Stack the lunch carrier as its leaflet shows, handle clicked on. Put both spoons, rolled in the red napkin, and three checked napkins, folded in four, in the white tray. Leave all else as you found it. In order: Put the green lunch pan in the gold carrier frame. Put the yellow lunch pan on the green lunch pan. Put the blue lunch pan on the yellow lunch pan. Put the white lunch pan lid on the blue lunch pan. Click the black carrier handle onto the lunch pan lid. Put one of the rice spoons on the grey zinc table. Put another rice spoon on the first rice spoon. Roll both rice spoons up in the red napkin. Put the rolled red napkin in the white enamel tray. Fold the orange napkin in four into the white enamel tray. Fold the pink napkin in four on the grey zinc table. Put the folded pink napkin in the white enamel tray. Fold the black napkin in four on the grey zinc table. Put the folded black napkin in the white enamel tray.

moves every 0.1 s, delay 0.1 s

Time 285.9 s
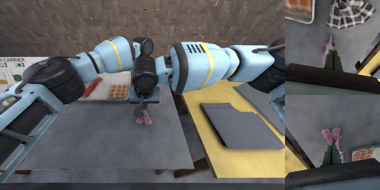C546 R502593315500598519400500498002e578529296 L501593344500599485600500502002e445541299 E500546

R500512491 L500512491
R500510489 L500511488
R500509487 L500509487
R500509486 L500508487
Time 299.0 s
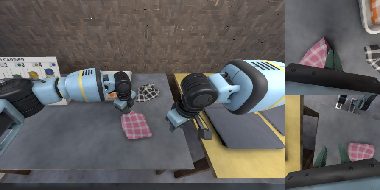C546 R536599294500600500411500455034e611531283 L478618328500600500551500586001e409551295 E500546

L490497500500482500500
L490497500500482500500
L490498500499483500500
L491497500499483500500
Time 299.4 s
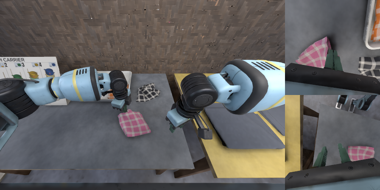C546 R536599294500600500411500455034e611531283 L474617328500600500528500596001e406551293 E500546

L491497500500482501500
L490497500500483501500e493495497
L490497500500483500500
L491497500500483500500
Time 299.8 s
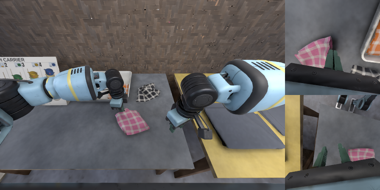C546 R536599294500600500411500455034e611531283 L471616328500600500505500600001e403551292 E500546

L491499499500482500500
L492499499500483500500
L492499498500483500500
L492499497500483500500
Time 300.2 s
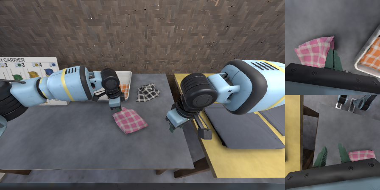C546 R536599294500600500411500455034e611531283 L466615328500600500476500597001e399551290 E500546

L493500497500484500500
L493500497500484500500
L493500497500483500500e494497497
L493500497500483500500
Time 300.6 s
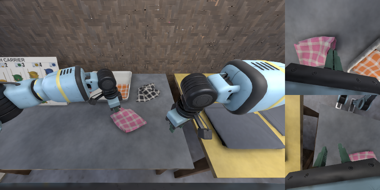C546 R536599294500600500411500455034e611531283 L463615327500600500453500588001e396550289 E500546

L493500497500484500500
L492500497500483500500
L492500497500483500500
L493500497500484500500
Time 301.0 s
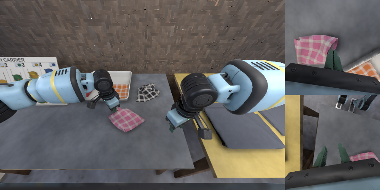C546 R536599294500600500411500455034e611531283 L460615326500600500433500574001e393551287 E500546

L493500497499484500500
L493500497499483500500
L494500497500484500500
L496500498500490500500
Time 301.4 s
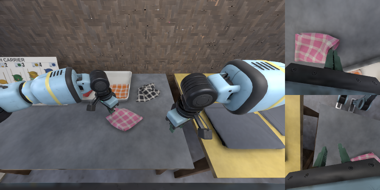C546 R536599294500600500411500455034e611531283 L457615324500600500417500555001e391551285 E500546

hold
hold
hold
L500494499500497500500e498495499
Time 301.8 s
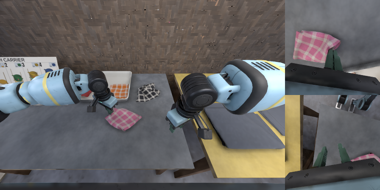C546 R536599294500600500411500455034e611531283 L456615324500600500413500550001e390551285 E500546

L500487498500494500500e498491499
L500483497501493500500e496490498
L500483497500493500500
L500484497500493500500
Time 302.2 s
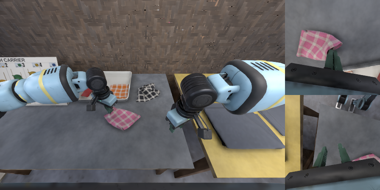C546 R536599294500600500411500455034e611531283 L456611323500600500410500544001e390548285 E500546

L500483498500493500500
L500484497500493500500
L500484497500493500500
L500484497500493500500
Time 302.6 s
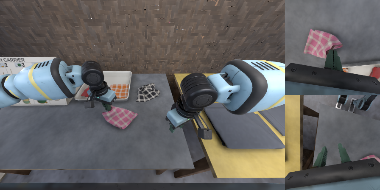C546 R536599294500600500411500455034e611531283 L456603322500600500406500533001e389545284 E500546

L500484497500493500500
L500483497499494500500
L500483497499494500500
L501483496500494500500
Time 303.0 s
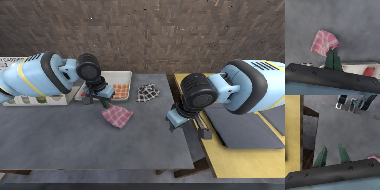C546 R536599294500600500411500455034e611531283 L456595321500600500403500524001e389542284 E500546

L501483496500494500500e498489498
L501482496500494500500
L501483496500494500500
L501483496500495500500
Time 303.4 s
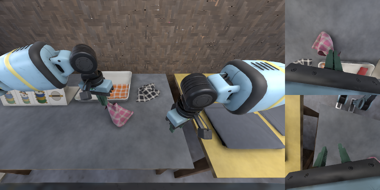C546 R536599294500600500411500455034e611531283 L457588319500600500401500515001e388538284 E500546

L500482496500495500500
L500482496500494500500
L501483496500494500500
L501483496500494500500
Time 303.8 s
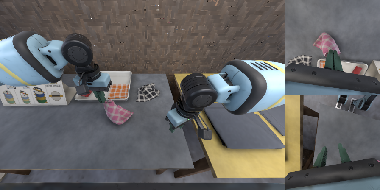C546 R536599294500600500411500455034e611531283 L457581317500600500400500507001e388534283 E500546

L501484496500494500500
L500490498
L500497499
hold
